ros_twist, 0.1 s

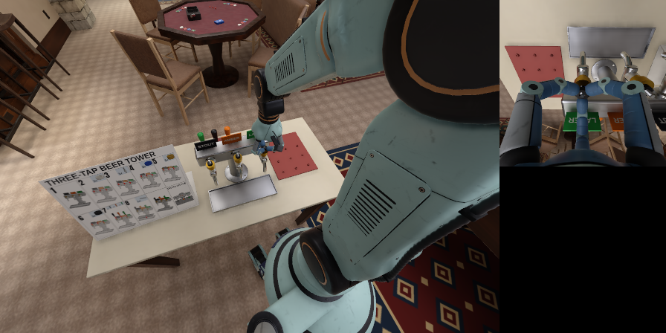R 332 -52 258, 0 0 -100, 66 75 0, 13, tips 0 -14 132, 12 6 131, -14 7 132. Base. Camera 33 176 741, 46 -26 -85, -49 -87 0

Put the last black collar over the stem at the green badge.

twist: {linear: {x: 0.001, y: 0.000, z: -0.022}, angular: {x: 0.00, y: 0.00, z: 0.00}}
gripper: {position: 0.000}
thumb: {thumb_x: 0.000, thumb_y: 0.000, thumb_z: 0.000}
index: {index_x: 0.000, index_y: 0.000, index_z: 0.000}
middle: {middle_x: 0.000, middle_y: 0.000, middle_z: 0.000}
cmd_vel: {linear: {x: 0.000, y: 0.000}, angular: {z: 0.00}}
